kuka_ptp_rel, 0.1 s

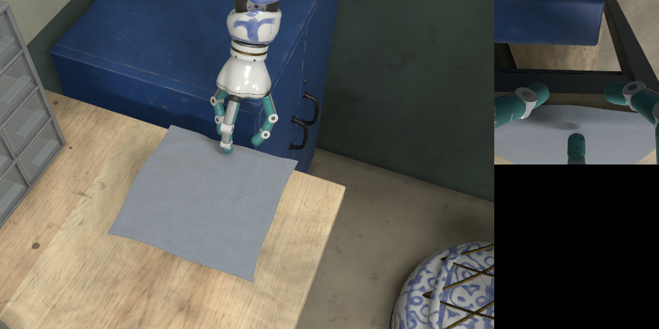R joints 21 29 -31 -10 29 -12 -132, 708 207 5, -1 41 -91, -88 43 20, 58, tips 0 -37 146, 32 18 147, -32 18 147. Torso joints 769. Camera 452 781 760, 23 -56 -80, -93 -38 0

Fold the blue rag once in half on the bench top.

PTP_REL {A1 -0.46, A2 -0.13, A3 0.46, A4 -0.04, A5 0.24, A6 0.10, A7 -0.78}
SET_torso({t1 3.3})
